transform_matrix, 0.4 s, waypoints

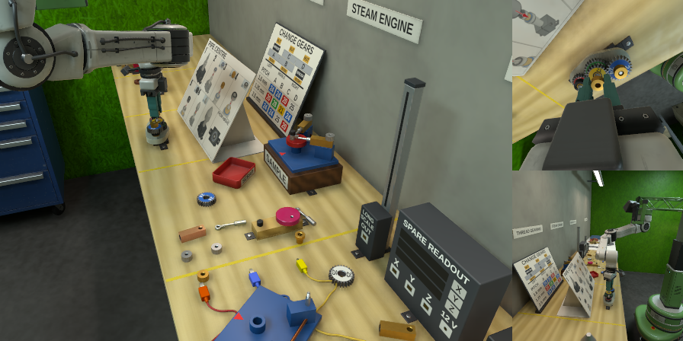R 603 537 97, 0 0 -100, -43 -90 0, 23. Base. Camera 477 -787 683, 29 79 -54, 94 -34 0
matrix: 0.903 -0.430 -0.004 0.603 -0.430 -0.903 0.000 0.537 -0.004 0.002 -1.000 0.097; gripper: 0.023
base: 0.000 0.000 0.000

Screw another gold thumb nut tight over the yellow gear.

matrix: 0.902 -0.431 -0.003 0.603 -0.431 -0.902 0.003 0.537 -0.004 -0.001 -1.000 0.093; gripper: 0.012
